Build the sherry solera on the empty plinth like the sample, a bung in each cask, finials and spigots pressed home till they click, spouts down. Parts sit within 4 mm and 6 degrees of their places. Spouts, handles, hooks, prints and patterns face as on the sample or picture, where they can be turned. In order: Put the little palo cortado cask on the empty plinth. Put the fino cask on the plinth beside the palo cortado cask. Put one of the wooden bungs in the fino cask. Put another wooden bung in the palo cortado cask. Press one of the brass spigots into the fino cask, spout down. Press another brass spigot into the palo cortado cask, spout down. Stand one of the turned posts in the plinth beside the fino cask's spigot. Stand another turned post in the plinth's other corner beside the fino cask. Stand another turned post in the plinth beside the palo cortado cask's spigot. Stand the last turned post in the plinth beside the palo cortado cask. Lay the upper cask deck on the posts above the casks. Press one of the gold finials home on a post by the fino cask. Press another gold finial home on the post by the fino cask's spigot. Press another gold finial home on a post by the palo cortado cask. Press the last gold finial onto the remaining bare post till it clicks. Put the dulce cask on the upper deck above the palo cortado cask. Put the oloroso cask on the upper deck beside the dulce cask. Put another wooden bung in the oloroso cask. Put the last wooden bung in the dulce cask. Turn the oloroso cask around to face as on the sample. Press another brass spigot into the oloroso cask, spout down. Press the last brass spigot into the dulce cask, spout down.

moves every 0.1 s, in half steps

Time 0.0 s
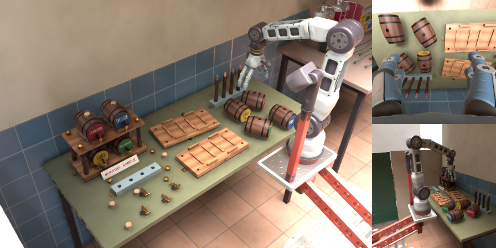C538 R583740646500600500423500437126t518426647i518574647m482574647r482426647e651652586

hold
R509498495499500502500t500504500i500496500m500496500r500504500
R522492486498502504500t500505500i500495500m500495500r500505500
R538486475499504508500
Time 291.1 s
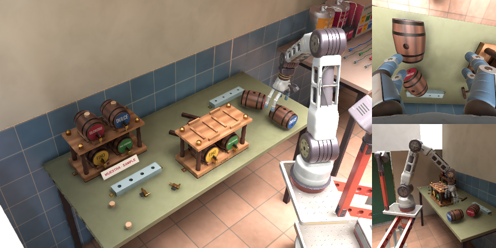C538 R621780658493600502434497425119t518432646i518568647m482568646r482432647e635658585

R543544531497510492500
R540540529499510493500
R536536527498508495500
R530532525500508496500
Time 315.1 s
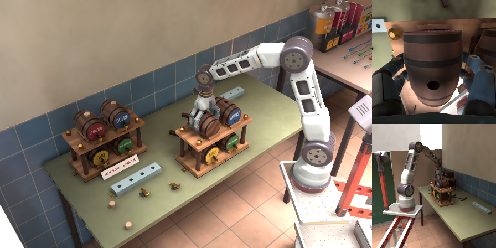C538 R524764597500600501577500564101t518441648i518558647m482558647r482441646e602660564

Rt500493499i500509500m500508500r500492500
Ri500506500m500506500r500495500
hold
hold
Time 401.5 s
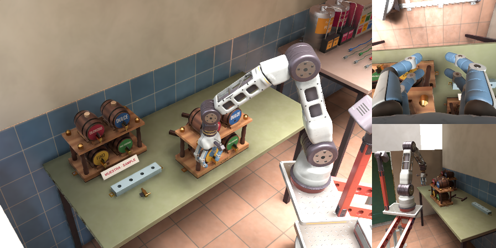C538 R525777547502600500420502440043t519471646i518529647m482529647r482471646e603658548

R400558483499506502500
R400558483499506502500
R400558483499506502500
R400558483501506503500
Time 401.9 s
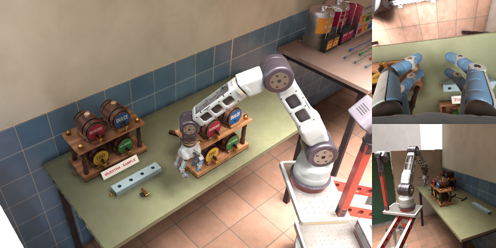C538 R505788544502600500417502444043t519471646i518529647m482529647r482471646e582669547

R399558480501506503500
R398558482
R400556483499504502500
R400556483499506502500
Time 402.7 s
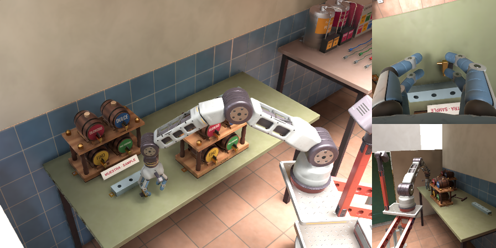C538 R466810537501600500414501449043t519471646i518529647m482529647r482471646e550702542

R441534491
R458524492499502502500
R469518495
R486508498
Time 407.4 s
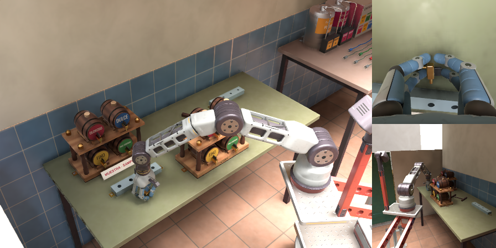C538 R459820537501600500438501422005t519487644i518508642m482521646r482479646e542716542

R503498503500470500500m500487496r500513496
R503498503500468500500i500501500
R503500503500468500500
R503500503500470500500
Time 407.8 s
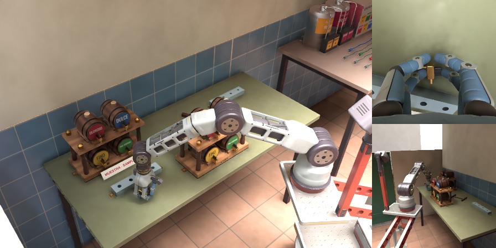C538 R459820538501600500456501410006t519487644i518509642m482521646r482478646e543715542

R503500503501470498500
R503498503501470498500
R503498503500468500500i500499500m500486496r500514496
R503498503500470500500m500486495r500514495
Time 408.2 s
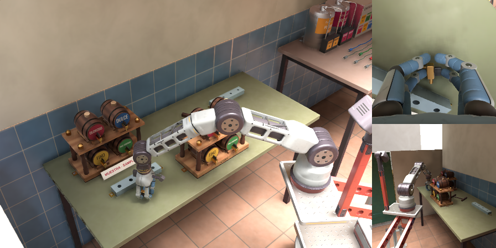C538 R460820538501600501477501403006t519487644i518509642m482521646r482478646e543715543

R501500503500482500500
hold
R500502500i500501500r500513496
R500500500500500500500m500487496
hold
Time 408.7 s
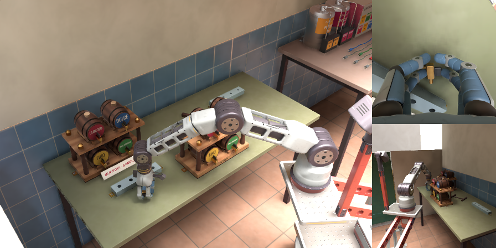C538 R460820539501600501485501401006t519487644i518508642m482521646r482478646e543715543

hold
R500500500m500486496
Rt500499500i500502501m500488496r500512496
Rt500493501i500509502m500496498r500504498
Rt500486503i500517504m500505500r500495500
Rt500486502i500518503m500508500r500493500
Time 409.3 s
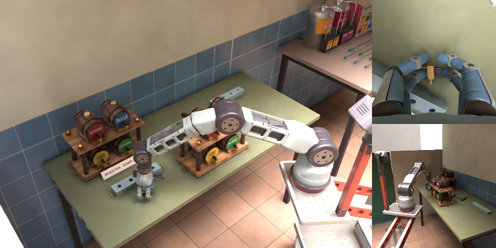C538 R460820539501600501485501401021t519480645i518517644m482523646r482477646e543715543

Rm500508500r500492500
Rm500505500r500495500
Rm500502500r500498500
hold
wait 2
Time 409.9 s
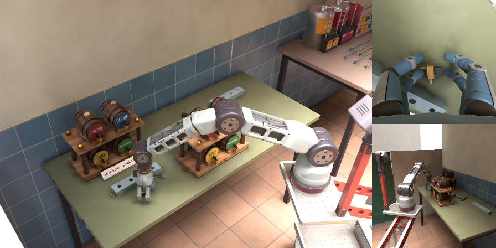C538 R460820539501600501485501401042t519471646i518529646m482530646r482470646e543715543

R500482500t500496500i500505500m500504500r500496500
R500466500t500492500i500508500m500507500r500493500
R498466499500508500500t500490500i500510500m500510500r500490500
R498482499500518500500m500507500r500493500
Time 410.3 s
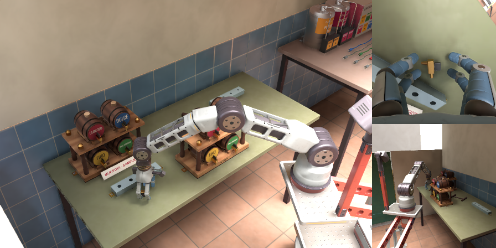C538 R460815539501600501481501402059t519462646i518537646m482537646r482463646e544712543

R496488498500528500500
R496488498500534500500
R496490500500538500500
R496490500500540500500
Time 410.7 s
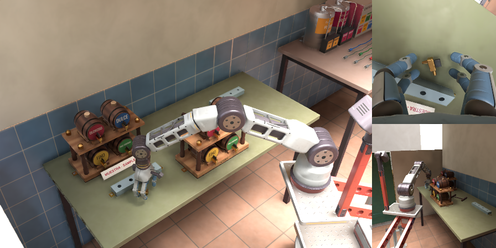C538 R459813539501600500458501409063t519460646i518539646m482539646r482461646e544712543

R496490500500540500500
R496492498500540500500
R495492498502540501500
R495492498502540501500
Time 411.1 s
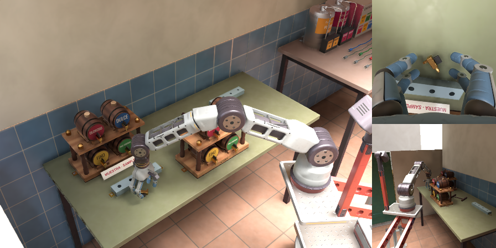C538 R458811538501600501435501424063t519460646i518539646m482539646r482460646e544712543

R495494498500540500500
R494496499500540500500
R492498499499540502500
R492500499499540502500
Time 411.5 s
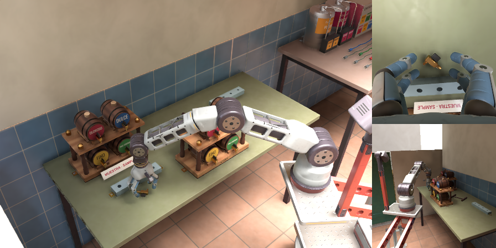C538 R457810538501600500416501446063t519460646i518540646m482539646r482460646e544713543

R492504499500540500500
R492506499500540500500
R495508498500540500500
R496508498500540500500
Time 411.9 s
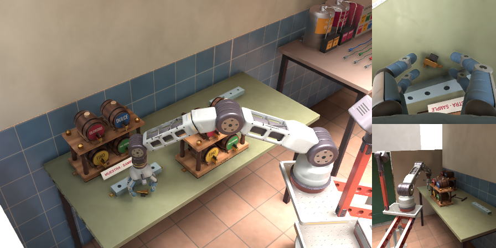C538 R455811538501600500404501471063t519460646i518540646m482539646r482460646e543715543

R496510498500540500500
R494508499500540500500
R494508499500538500500
R496510500500534500500
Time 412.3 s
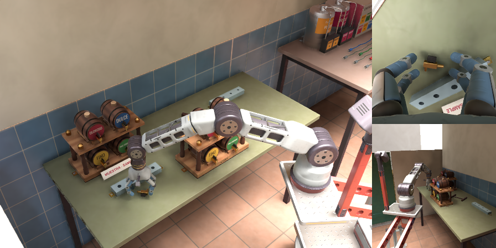C538 R454813537501600500400501498063t519460646i518540646m482539646r482460646e542717542

R498510499500528500500
R498508499500522500500
R498506499499516502500
R498504499501512503500
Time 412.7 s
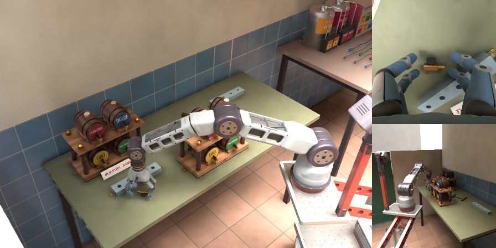C538 R454815537500600500401500513063t519460646i518540646m482539646r482460646e541719542

R500502500502508501500
hold
R500500500
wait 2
R500504500
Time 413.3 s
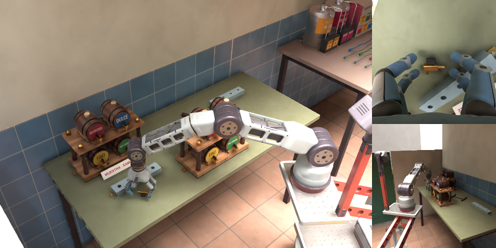C538 R454815537500600501401500515063t519460646i518540646m482539646r482460646e541719542

R501510498498500499500
R501516498
R500520500
R500520500
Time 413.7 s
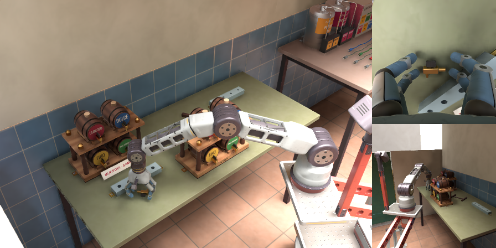C538 R454818537501600500401501515063t519460646i518540646m482539646r482460646e541720542

R500516500
R500510500
R500506500
R500504500
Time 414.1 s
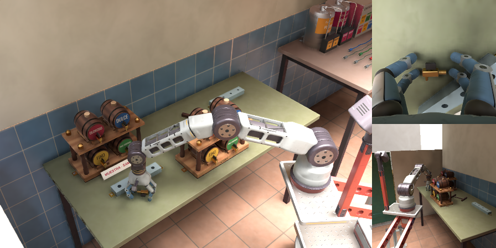C538 R454820537501600500401501515063t519460646i518540646m482539646r482460646e540721542

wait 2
Rt500502500i500498500m500498500r500502500
Rt500505500i500495500m500495500r500505500
Rt500508500i500492500m500491500r500509500
Rt500505500i500495500m500495500r500505500
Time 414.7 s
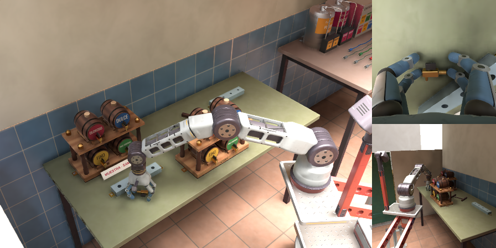C538 R454820537501600500401501515052t519466646i518534646m482534646r482466646e540721542

Rt500504500i500496500m500495500r500505500
Rt500504500i500496500m500500501r500500501
Rt500503500i500496500m500495500r500505500
Rt500506499i500490498m500489498r500511498
Rt500509498i500486497m500482496r500518496
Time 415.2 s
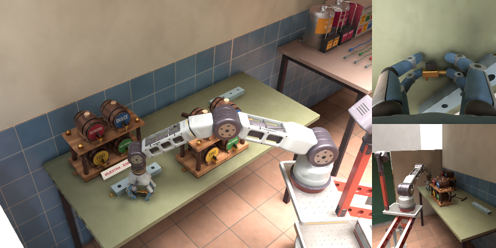C538 R454820537501600500401501515037t519473646i518526645m482533647r482468647e540721542

Rt500508498i500487497
Rt500497501i500506502m500496500r500503500
Ri500510503m500496500r500503500
Rm500495500r500504500
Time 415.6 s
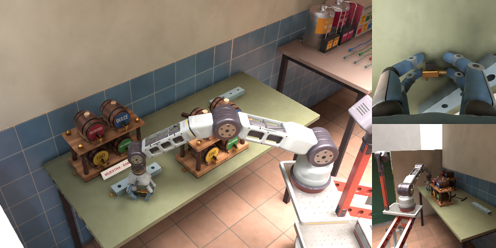C538 R454820537501600500401501515038t519472646i518527646m482533647r482468647e540721542

Rm500494500
Rm500493499r500506499
Rm500492499
R500496500500498500500r500507499
R501488503501492503500m500491499r500508499
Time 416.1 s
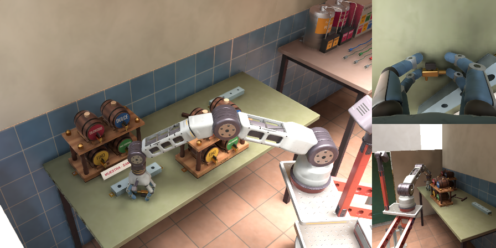C538 R454820537501600500401501514041t519472646i518529647m482532647r482468647e540721542

R502482505503484503500m500490499r500509498
R503480508504476506500
R503482508506470507500m500489498r500510498
R502478510507464508500r500511498
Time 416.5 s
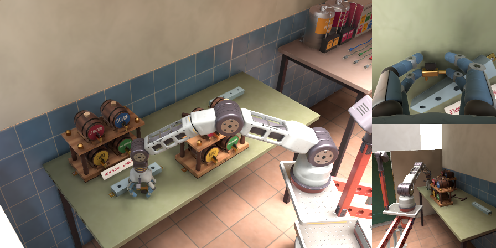C538 R455816539496600503400496497041t519472646i518529647m482532647r482468647e542716542

R502480510510462507500m500488498
R504480511510460507500r500512498
R505484509510460507500m500487497
R502484510510462507500r500513497
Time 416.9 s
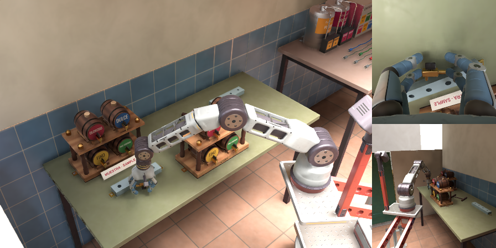C538 R455813541490599508405493469041t519472646i518529647m482532647r482468647e545710542

R502484510510462507500m500486497r500514497
R504484511513462506500r500515497
R505486509513460506500m500486496
R503486508514460504500m500485496r500516496
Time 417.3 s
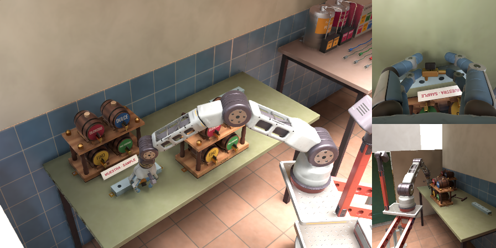C538 R455810543483598512418492444041t519472646i518529647m482531647r482468647e548704541

R502486510514462504500
R504486511514462504500m500484496r500517496
R504488511516462503500r500518496
R504488511516462503500
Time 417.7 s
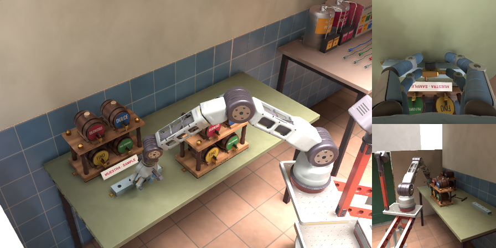C538 R456807545477596517436498423041t519472646i518529647m482531647r482468647e551700541

R503488508516462503500m500483495r500519495
R504488511516464503500
R503488508519464502500m500482495r500520495
R505490509519464502500r500520495
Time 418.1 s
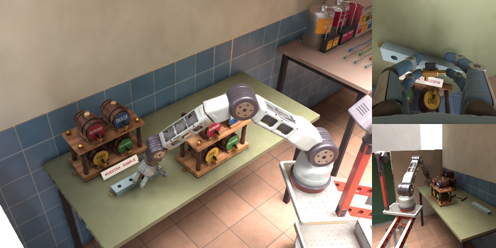C538 R456805547471593521458507410041t519472646i518529647m482531647r482468647e554696541

R505490509520462500500m500481495r500521495
R504490511520464500500
R504490511520464500500m500480495r500522494
R504492511520464500500
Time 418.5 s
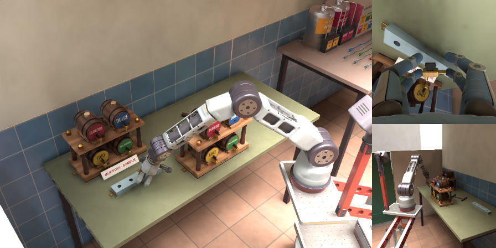C538 R457803549464590525482520404041t519472646i518529647m482531647r482468647e556693541

R504492511521464498500m500479495r500523494
R504492511522466499500
R504492511522466499500
R504494511522466499500m500478494r500524493
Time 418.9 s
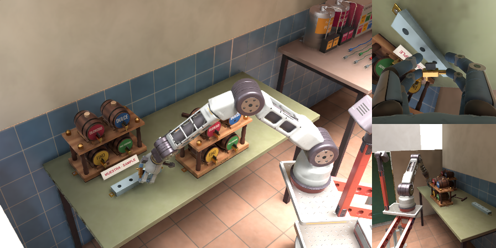C538 R458801552459586529506534406041t519472646i518529647m482532647r482469647e558690541

R504494511523466497500m500477494
R504494511523468497500r500524493
R503494512525468498500m500476494r500525493
R505496513526468496500
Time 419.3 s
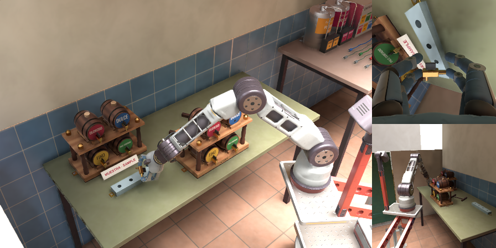C538 R458800554453582533527549417041t519472646i518529647m482532647r482469647e560689541

R505496513526468496500m500475493
R505498513526468496500m500474493r500526493
R505498513526468496500r500526492
R505498513527470495500m500473492
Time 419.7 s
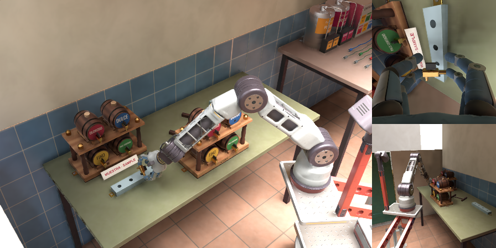C538 R459799557448577536546561435041t519472646i518529647m482532647r482469647e561687541

R503498512528470495500
R505500513528470495500m500472492r500527492
R505500513528472495500
R505500513529472494500m500471491
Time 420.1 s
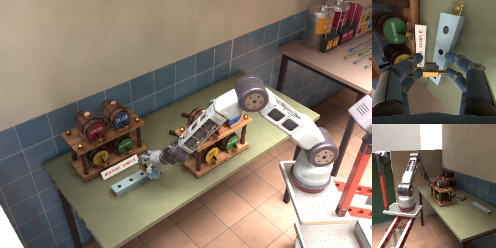C538 R460799560443572540559570459041t519472646i518529647m482532647r482469647e561687541

R503502512529472494500r500527491
R505502513529472494500m500470491r500528491
R504502515532474493500
R505502513532474493500m500469490
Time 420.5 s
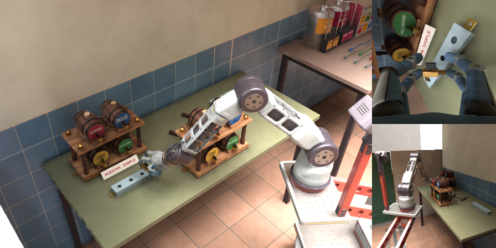C538 R461799563439566543568572487041t519472646i518529647m482532647r482469647e561687541

R505502513532474493500
R506502516532474493500m500468490r500529491
R506504516532476493500m500468489r500529490
R506502516532478493500
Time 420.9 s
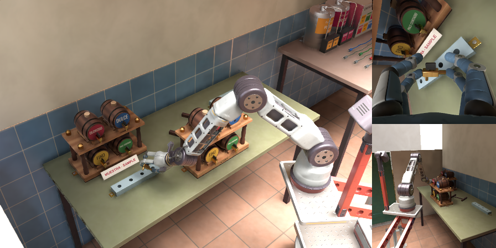C538 R462800565434560546572568515041t519472646i518529647m482532647r482469647e560688542

R504502515533478491500m500467489r500530490
R504504515533478491500
R504504515533478491500m500466488
R505504518535478492500r500531489
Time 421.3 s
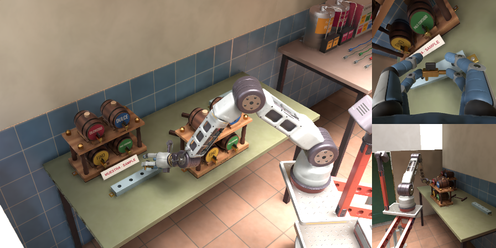C538 R462800569431554548572556541041t519472646i518529647m482531647r482469647e559689542

R507504519535480490500
R505506518535480490500
R506504516535480490500m500465487
R505506518535482490500r500532488
